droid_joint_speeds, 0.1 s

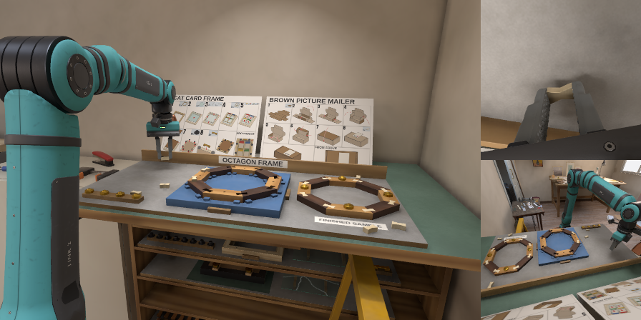R joints -21 8 92 0 80 -16, 690 248 67, 0 1 -100, -61 80 0, 27. Base. Camera -138 -461 338, 87 42 -26, 44 -90 1

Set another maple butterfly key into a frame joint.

[0.30, -0.07, -0.01, 0.00, 0.09, -0.30, 1.00, 0.000, 0.000, 0.00]
